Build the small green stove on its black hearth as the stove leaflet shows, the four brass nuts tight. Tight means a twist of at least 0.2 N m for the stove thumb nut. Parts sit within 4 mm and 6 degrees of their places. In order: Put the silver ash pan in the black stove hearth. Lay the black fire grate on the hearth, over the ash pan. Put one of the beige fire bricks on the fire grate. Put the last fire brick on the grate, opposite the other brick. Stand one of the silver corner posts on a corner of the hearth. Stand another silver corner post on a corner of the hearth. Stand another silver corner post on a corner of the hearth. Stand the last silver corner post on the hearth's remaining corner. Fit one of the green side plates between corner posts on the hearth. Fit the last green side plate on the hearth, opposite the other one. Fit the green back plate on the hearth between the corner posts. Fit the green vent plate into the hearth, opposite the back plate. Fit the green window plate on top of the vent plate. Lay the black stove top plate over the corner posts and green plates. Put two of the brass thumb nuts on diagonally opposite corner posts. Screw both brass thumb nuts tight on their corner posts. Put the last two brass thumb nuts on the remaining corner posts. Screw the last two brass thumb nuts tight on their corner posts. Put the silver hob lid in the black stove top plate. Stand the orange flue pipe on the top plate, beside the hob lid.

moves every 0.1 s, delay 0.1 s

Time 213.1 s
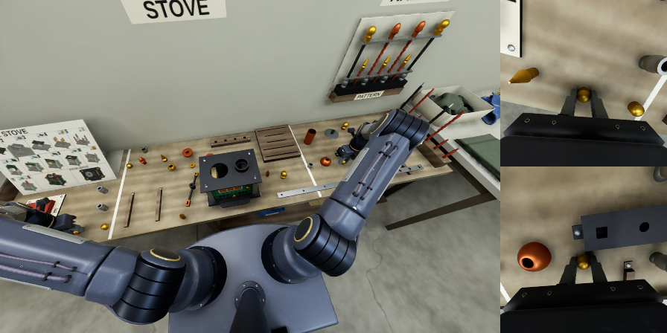C557 R623688377500600501599500515025e591578327 L314688289500600500593500537025e368578267

R500468499 L501466499
R499458499500499500500 L502456499
R496452498499496500500 L505450500500498500500
R492452497499493501500 L511451502500496500500
R484456497500488501500 L520456504500493500500
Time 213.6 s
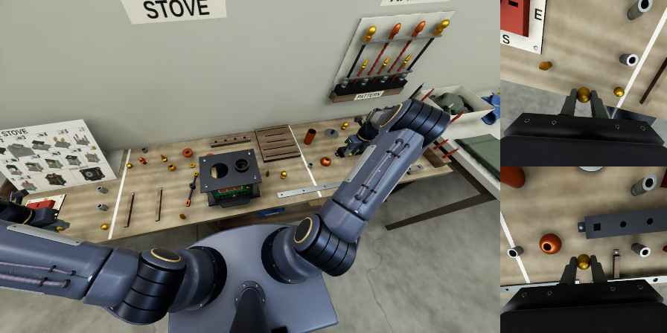C557 R621667377500600500598500519025e588567322 L315667289500600500592500538025e374566264

R476460496500482500500 L528459505500490499500
R466463495500475500500 L538462508500487499500
R458465494500469500500 L548466510500484500500
R452471492500464500500 L554474511500481500500
R447476492500460500500 L558480512500480499500
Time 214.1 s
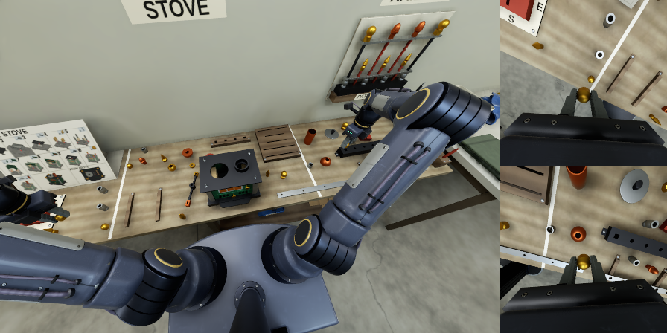C557 R604647374500600501580500560025e581551311 L335646294499600500581500559025e390547261

R444482492500459500500 L560485513500479499500
R441485491500457500500 L562487514500478499500
R442487491500457500500 L562488514500478499500
R444487491500458500500 L561489513500479499500
R442487491500457501500 L562489514500479500500
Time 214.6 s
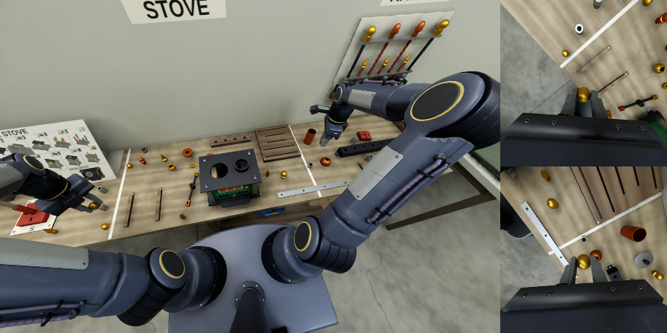C557 R573638370500600501513499599025e575542302 L368639301500600500551500586025e407535252

R442487491500458501500 L561488514500478500500
R442487491500458500500 L562488514500478499500
R443488491500458500500 L561489513500478499500
R442488491500457500500 L562489513500478499500
R443488492500458500500 L561488513500478499500
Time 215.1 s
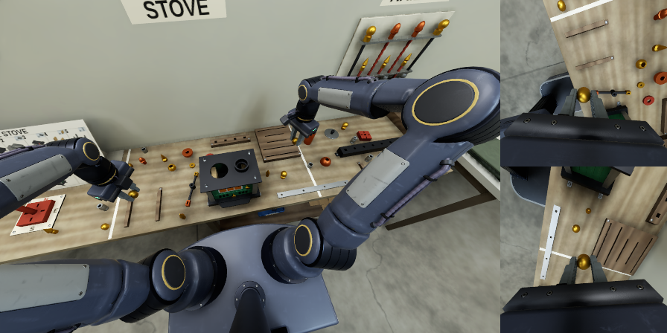C557 R541632366500600500437500578025e570539301 L401633309499600500513500599025e414532244

R441487491500457500500 L562488514501478499500
R442487491500457501500 L562489514501478500500
R448488492500461501500 L561489514500478499500
R453490493500465500500 L561489513500478499500
R459493494500470500500 L557490513500480499500
